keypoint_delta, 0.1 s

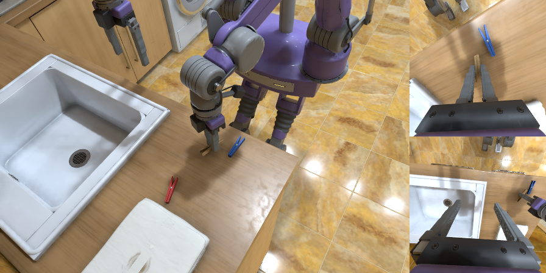R -229 444 580, 0 100 0, 83 0 -56, 80. L -46 639 434, 0 100 0, 56 0 -83, 13. Camera 674, -8 81 58, 99 10 0

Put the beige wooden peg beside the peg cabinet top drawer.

R500500500 L493487521495500512504500487
